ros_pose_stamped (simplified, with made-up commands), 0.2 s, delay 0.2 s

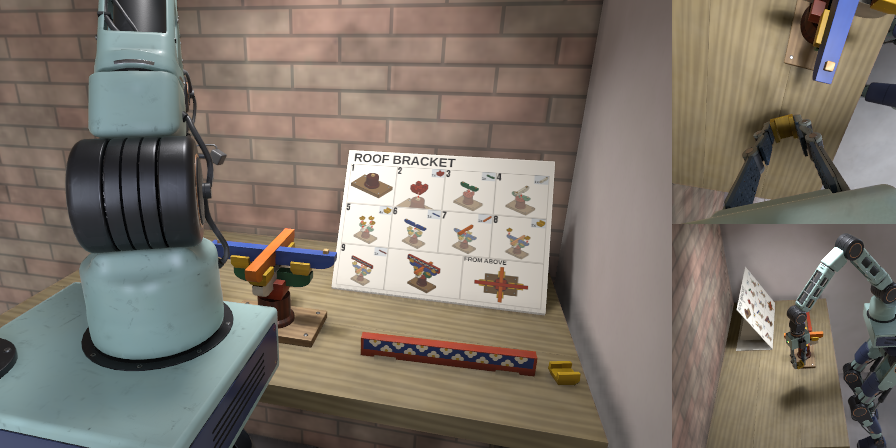R 461 231 155, -1 0 -100, -89 -46 0, 35. Base. Camera -363 -284 524, 91 22 -35, 24 -97 0
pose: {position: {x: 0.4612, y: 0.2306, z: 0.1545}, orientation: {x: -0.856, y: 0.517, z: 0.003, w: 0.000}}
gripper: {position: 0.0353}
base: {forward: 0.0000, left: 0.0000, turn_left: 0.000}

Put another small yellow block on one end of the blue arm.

pose: {position: {x: 0.4470, y: 0.1833, z: 0.2027}, orientation: {x: -0.767, y: 0.641, z: 0.001, w: -0.004}}
gripper: {position: 0.0274}
base: {forward: 0.0002, left: 0.0000, turn_left: 0.000}
